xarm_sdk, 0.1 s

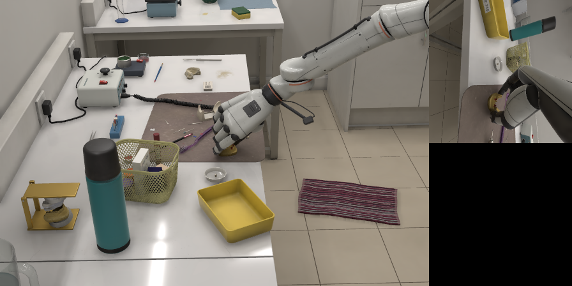R 847 -344 27, 41 -44 -80, 73 69 0, 30, tips 22 29 176, 22 100 178, 9 61 101, -14 57 90, -30 56 81. Camera 867 1043 851, 1 -86 -51, -100 0 -2
arm.set_servo_cartesian([847.3, -344.3, 26.5, -179.8, 37.1, 133.5])
arm.set_gripper_position(189)
arm.move_thumb(21.8, 29.2, 176.2)
arm.move_index(22.1, 100.3, 177.7)
arm.move_middle(9.1, 61.4, 100.9)
arm.move_ring(-13.8, 57.1, 89.9)
arm.move_little(-30.0, 56.5, 81.1)

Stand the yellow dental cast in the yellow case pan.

arm.set_gripper_position(96)
arm.move_thumb(21.8, 44.9, 173.4)
arm.move_index(22.9, 85.7, 175.0)
arm.move_middle(9.1, 61.4, 95.9)
arm.move_ring(-13.8, 57.1, 85.9)
arm.move_little(-29.1, 57.0, 78.6)
